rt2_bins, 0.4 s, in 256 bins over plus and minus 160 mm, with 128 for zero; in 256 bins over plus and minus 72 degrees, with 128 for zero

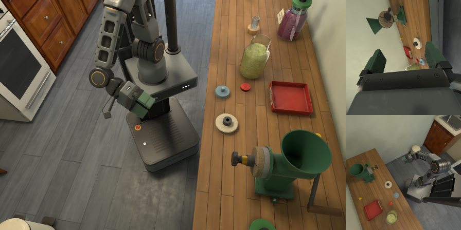R 373 -128 234, 72 54 -44, -34 -28 -90, 94. Base. Camera 836 -194 890, -51 18 -84, 41 91 -5

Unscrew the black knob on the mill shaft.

0 191 163 115 152 132 134 0 128 128 128
